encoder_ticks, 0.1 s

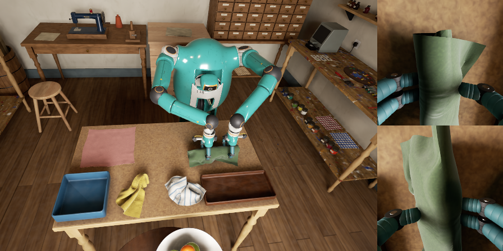R joints 83 33 -75 77 83 -83 -119, 507 -62 48, 0 0 -100, -100 0 0, 48, tips 0 -33 131, 12 32 132, -12 32 132. L joints 107 32 -115 78 -64 55 56, 504 65 47, 0 -2 -100, 100 1 0, 45, tips 0 32 130, 12 -31 132, -12 -31 132. Torso joints 486. Base. Camera 1264 -323 1000, -71 14 -69, 13 99 7
2987,2424,1198,2927,2987,1107,692,48,0,-33,131,12,32,132,-12,32,132,3264,2411,737,2940,1318,2673,2688,45,0,32,130,12,-31,132,-12,-31,132,486,0,0,2048

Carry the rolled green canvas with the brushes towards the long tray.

2987,2425,1198,2930,2986,1108,694,33,0,-28,129,12,28,131,-12,28,132,3265,2411,737,2941,1317,2673,2689,31,0,28,129,12,-28,131,-12,-28,131,486,1,6,2048
